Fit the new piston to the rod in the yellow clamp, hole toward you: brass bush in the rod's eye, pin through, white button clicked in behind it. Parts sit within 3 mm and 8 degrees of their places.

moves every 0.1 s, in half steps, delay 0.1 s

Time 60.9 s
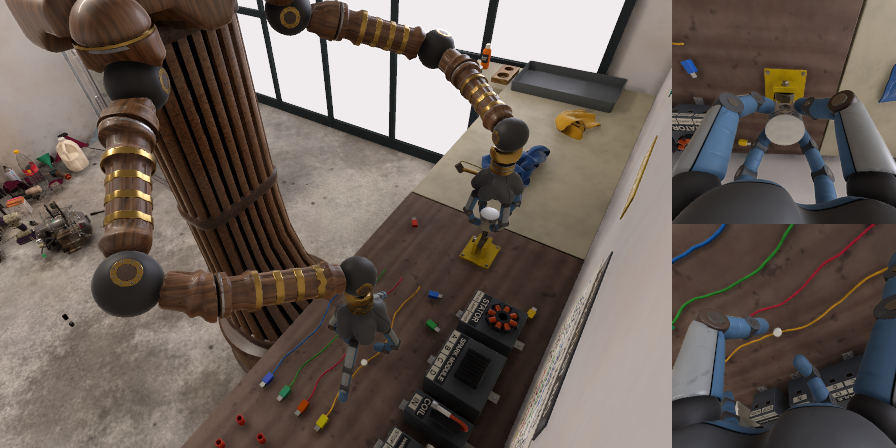C545 R499738374502600499592498462052t500459673i646500658m500530664r355500658e402630351 L594715458500600500482501598046t500533678i532500678m500467678r466500678e564631559

R495508486t500510495 Lt499487494
Lt499487494r520501491
R497498500500500500500t500504499 Lt499487494
Rt500504500 Lt499487494i486499494
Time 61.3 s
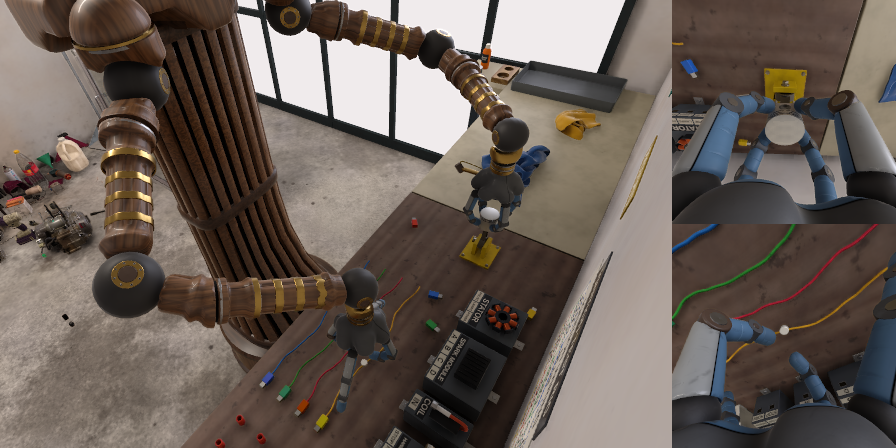C545 R498740370500600500592500462033t500472663i646500658m500524662r355500658e402631352 L594715458500600500482500598046t500533678i532501678m500467678r466500678e564631559

Rt500493501m500498499 Lt499487494
Rt500501497i495500504m500491495r504500504 Lt499487494
R497502500t500503498i500499500m500499499r499500500 Lt499487494
R498510499t500509497i497500503m500496498r504500503e513502502 Lt499487494
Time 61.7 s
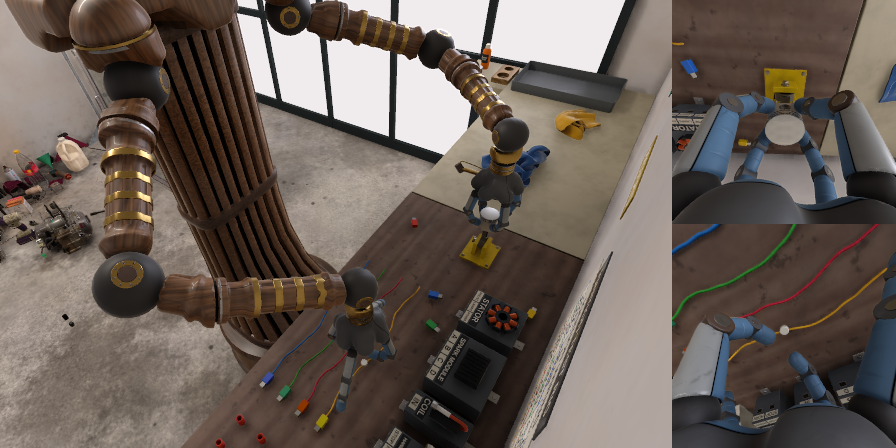C545 R498740371500600500592500462031t500471663i645500658m500521661r355500658e402631352 L594715458500600500482500598046t500533678i532500678m500467678r466500678e564631559

R500522500t500509497i492500506m500493496r505500504 Lt499487494
R499536502t500507497i492500506r508500506 Lt499487494
R497544500t500497503i504500496m500507504r491500492 Lt499487494
R497540500i509500493 Lt499487494r521502490
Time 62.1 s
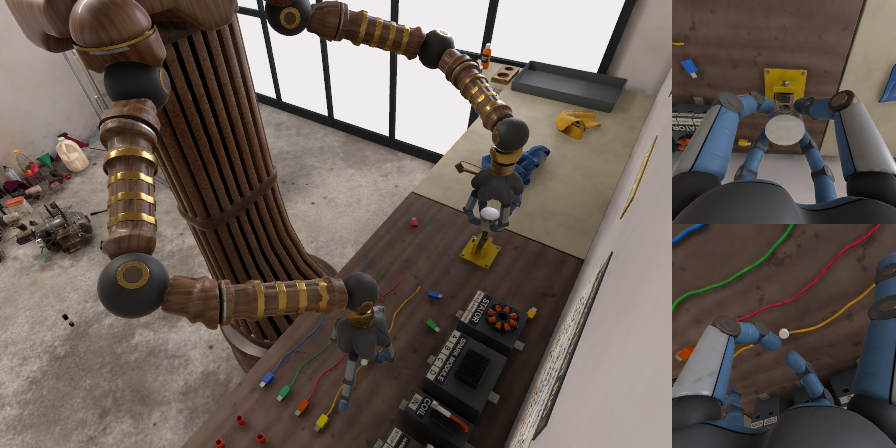C545 R498745370500600500592500462013t500482659i637500664m500514657r365500667e404633353 L594715458500600500482501598046t500533678i532500678m500467678r466500678e564631559

R497528500 Lt499487494
R499516502r495500496 Lt499487494r520502491
R499506502r497500497 Lt499487494
Rr499500499 Lt499487494
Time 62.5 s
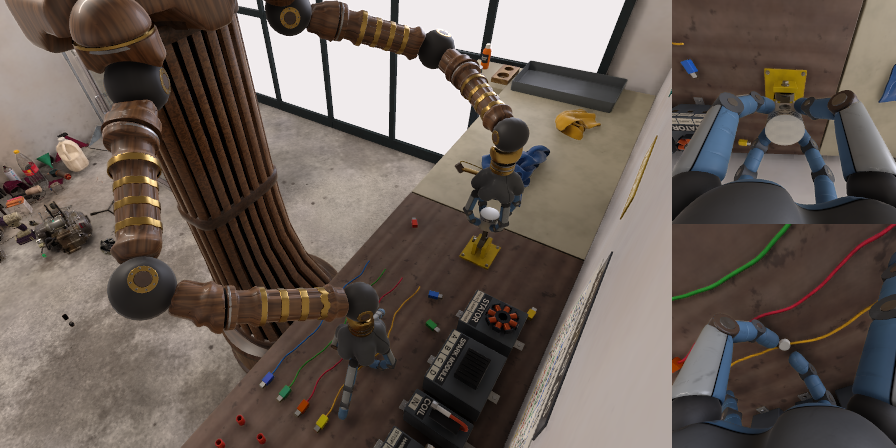C545 R498752370500600500592500462027t500477663i646500657m500524663r355500659e404637354 L594715458500600500482500598046t500533678i532500678m500467678r466500678e564631559

Lt499487494
Lt499487494
Lt499487494
Rt500504500m500496500 Lt499487494
Rt500505500m500495500 Lt499487494m499517492
Rt500505500 Lt499487494
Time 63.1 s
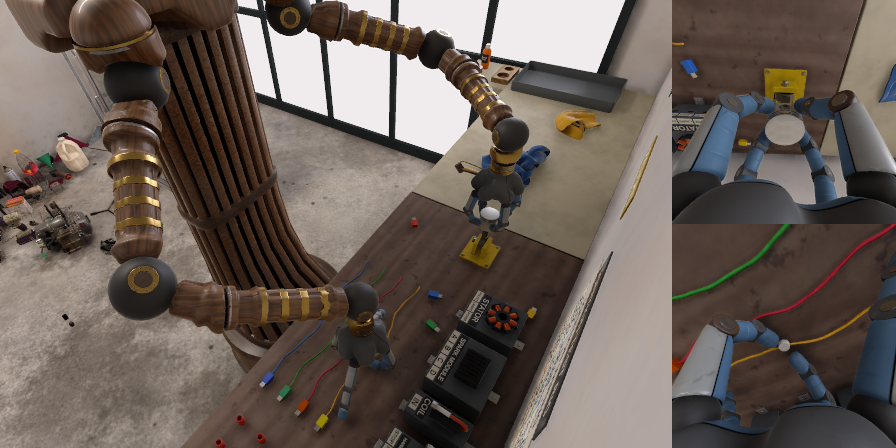C545 R498752370500600500592500462026t500478663i646500657m500523663r354500658e404637355 L594715458500600500482501598046t500533678i532500678m500467678r466500678e564631559

Rt500505500m500495500 Lt499487494r520501491
Rt500505500m500495500 Lt499487494
Rt500505500m500495500 Lt499487494
Rt500505500m500495500 Lt499487494
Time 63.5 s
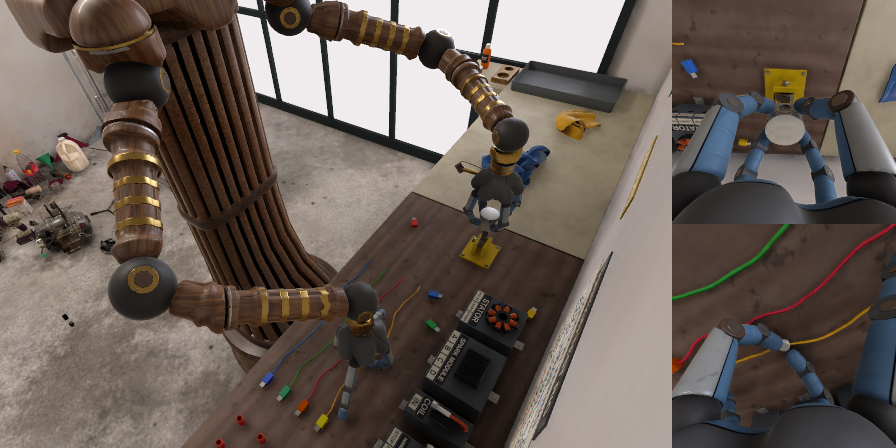C545 R498752370500600500592500462013t500485663i646500657m500517663r354500658e404637355 L594715458500600500482501598046t500533678i532500678m500467678r466500678e564631559

Rt500501500m500499500 Lt499487494
Rt500502498i499500501m500496496r502500501 Lt499487494
Rt500503496i494500505m500493494r506500505 Lt499487494
Ri491500508r508500506 Lt499487494i487500495
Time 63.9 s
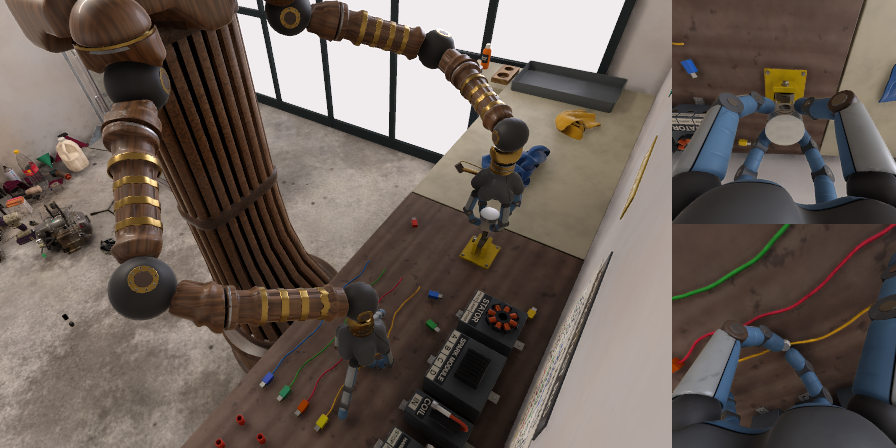C545 R498752370500600500592500462010t500486663i646500658m500516664r355500658e404637354 L594715458500600499482501598046t500533678i532500678m500467678r466500678e564631559

R497498500t500505497r508500506 Lt499487494
R497494500i492500506r508500506 Lt499487494m500517492
R497484500498500499500i492500506r508500505e505488496 Lt499487494i486500494r521501490
R497472500497502493500i492500506r508500505 Lt499487494
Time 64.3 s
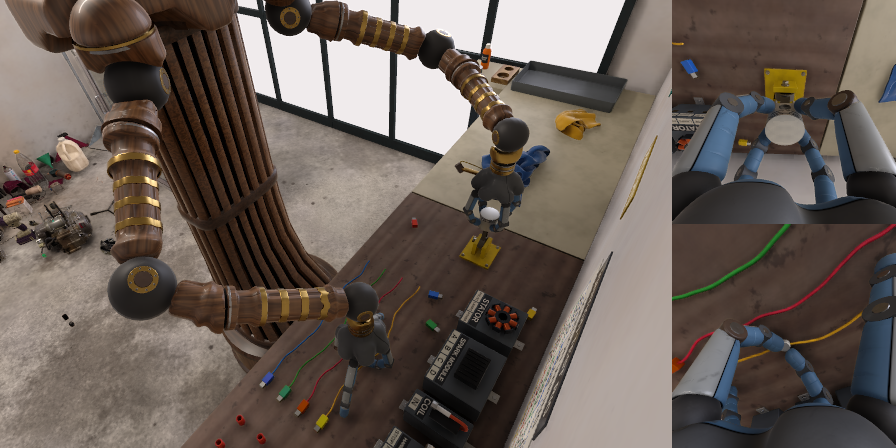C545 R498752370500600500592500462010t500486663i637500666m501516663r364500665e404637354 L594715458500600500482501598046t500533678i532500678m500467678r466500678e564631559

R498460503495504486500i493500505r508500505 Lt499487494
R499452509492506477500i497500502m499493496r508500505 Lt499487494
R508448523491508471500r508500505 Lt499487494
R523454544489510470500r508500504 Lt499487494
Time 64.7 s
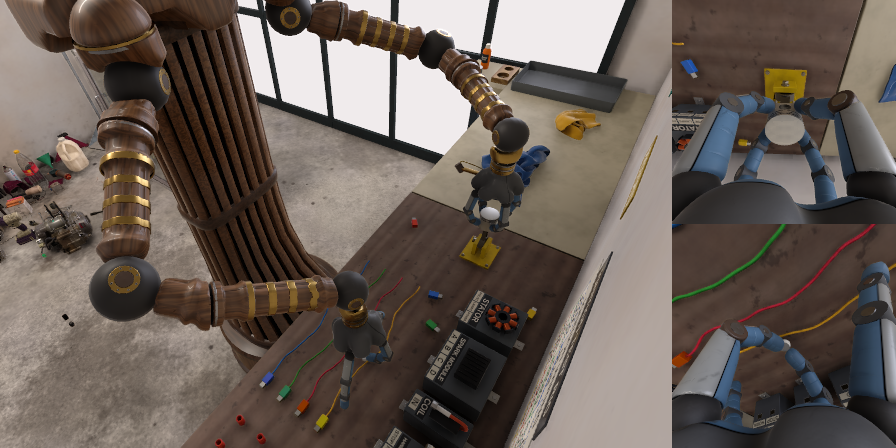C545 R498744371510599496591489459010t500486664i628500672m501516663r374500672e397634352 L594715458500600500482500598046t500533678i532500678m500467678r466500678e564631559

R539462565489510470500r508500504e492528511 Lt499487494r520501491
R549468580489508470500e509542519 Lt499487494
R553470587489508470500e520554527 Lt499487494
R554470589489510470500e527562534 Lt499487494r521501490
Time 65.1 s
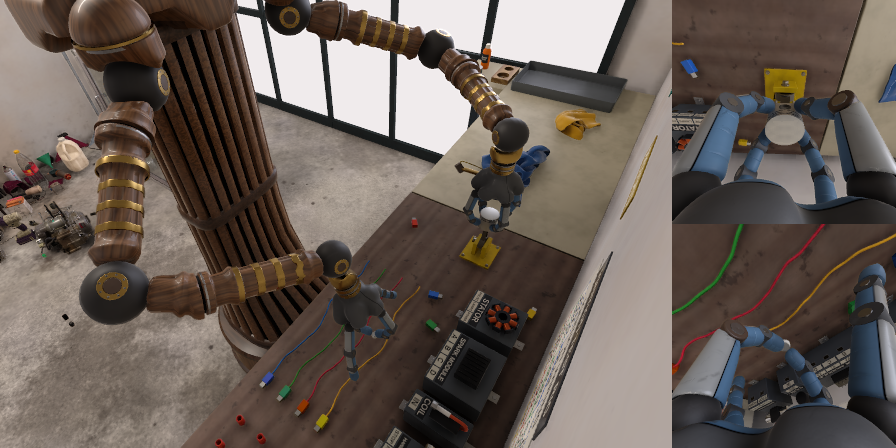C545 R507735383531594486582466455010t500487664i627500673m500516664r383500677e392640354 L594715458500600500482500598046t500533678i532500678m500467678r466500678e564631558

R553470587489510470500e532566541 Lt499487494
R553472587489508470500e537568544 Lt499487494
R553472587489508470500e543568550 Lt499487494
R554470589489508470500e549566555 Lt499487494
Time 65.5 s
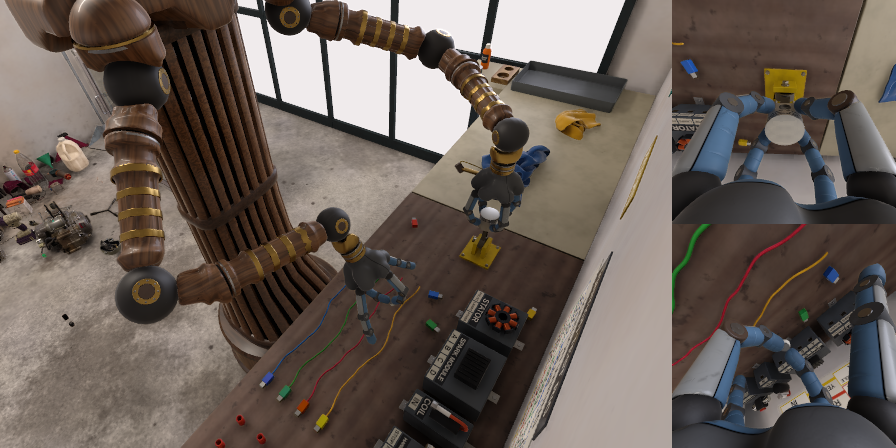C545 R520728402550584477569446453010t500487664i627500673m500516664r384500677e399653362 L594715458500600500482501598046t500533678i532500678m500467678r466500678e564631558

R553472587488510469500e554562561 Lt499487494r521502490
R553472587488510469500e558558567 Lt499487494
R553474587489508470500e560554571 Lt499487494
R553476587489508470500e563550573 Lt499487494
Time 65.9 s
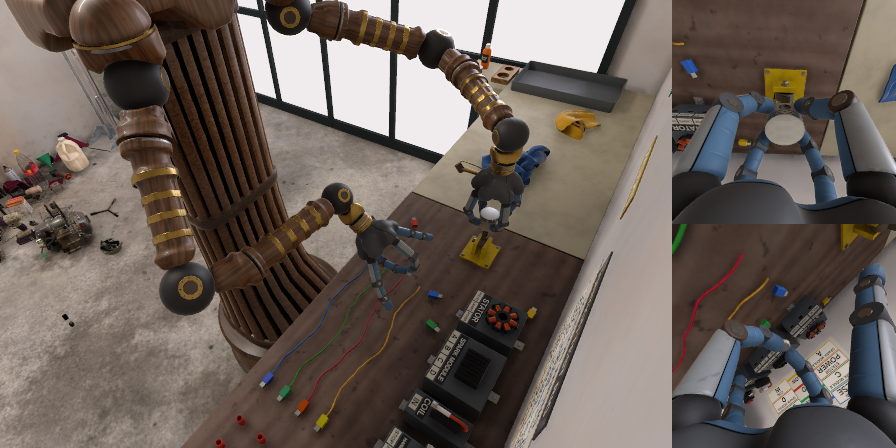C545 R533721421565568466551428453010t500487664i627500673m500516664r384500677e411667376 L594715458500600500482501598046t500533678i532500678m500467678r466500678e564631558

R557478585488508469500e566544580 Lt499487494
R562486582486510468500e568538584 Lt499487494
R567494575486510468500e569532589 Lt499487494
R570502570487508466500e559534597 Lt499487494m499517492
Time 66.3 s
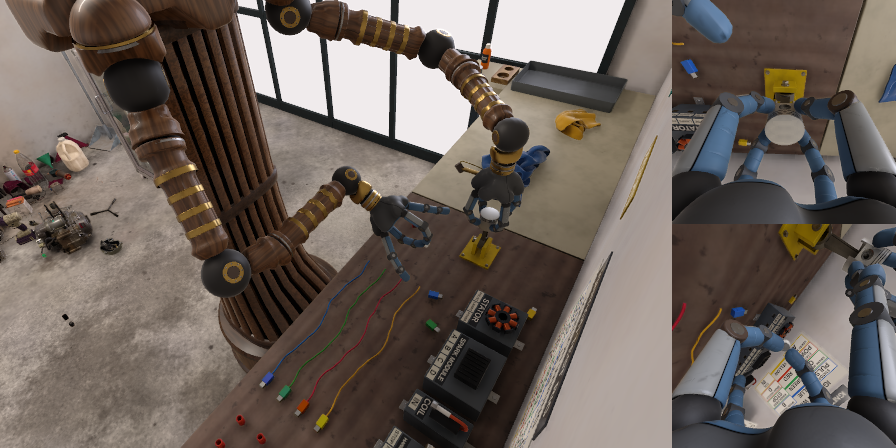C545 R547715440575549456530415457010t500487664i627500673m500516664r384500677e425677393 L594715458500600499482501598046t500533678i532500678m500467678r466500678e564631558

R569506565487508466500e538544609 Lt499487494
R558508557488506472500e520544608 Lt499487494
R549508548490506476500e519532597 Lt499487494
R547508541491504479500e528516584 Lt499487494
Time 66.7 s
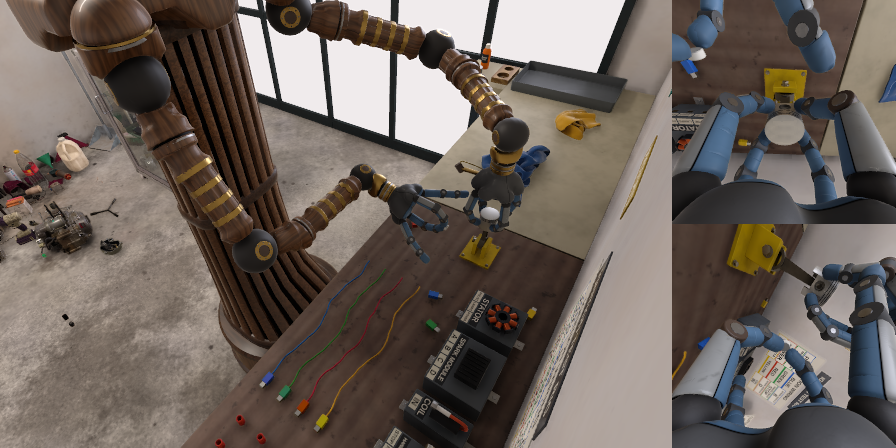C545 R563715454580527447507407463010t500487664i627500673m500516664r384500677e434686416 L594715458500600499483501598046t500533678i532500678m500467678r466500678e564631558

R544510542491504479500 Lt499487494r520502491
R545508540491504479500 Lt499487494
R546506538492504480500 Lt499487494
R538504532494504484500 Lt499487494
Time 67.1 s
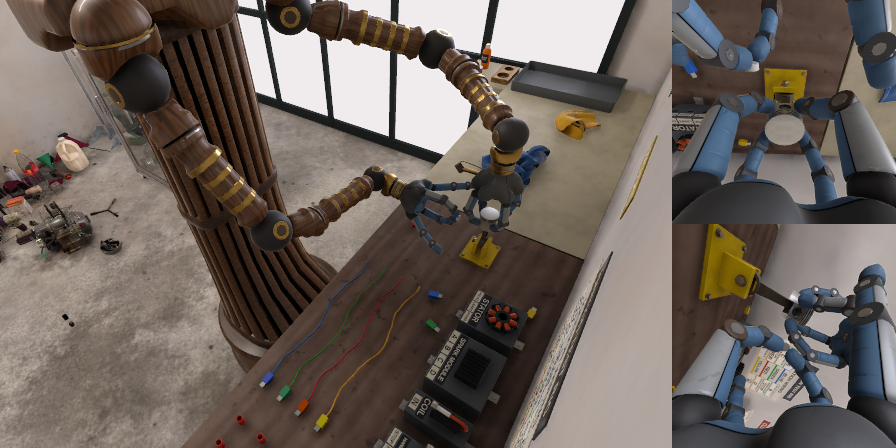C545 R574716463581510442489405469010t500487664i627500673m500516664r384500677e444686433 L594715458500600499483501598046t500533678i532500678m500467678r466500678e564631558

R528502525495502489500 Lt499487494
R516500512496500495500 Lt499487494r521502490
R503498502 Lt499487494
Lt499487494
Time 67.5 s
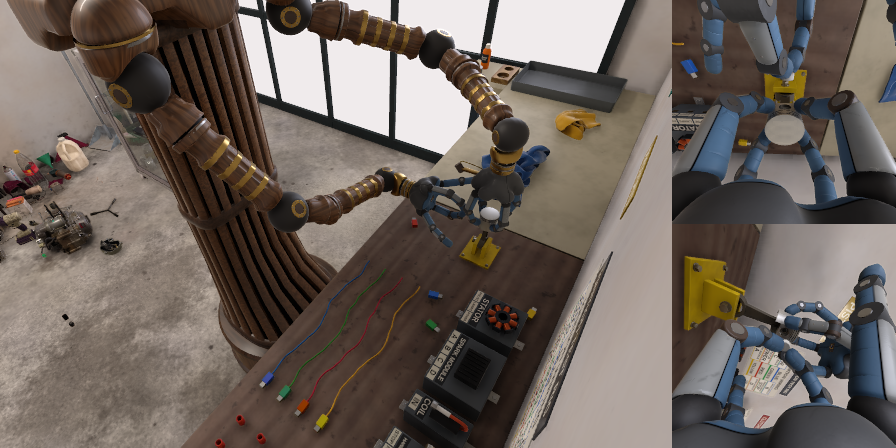C545 R581717469580500439479406473010t500487664i627500673m500516664r384500677e453682444 L594715458500600499483501598046t500533678i532500678m500467678r466500678e564631558

Lt499487494r520502491
Lt499487494
Lt499487494
R502498494501500498500 Lt499487494
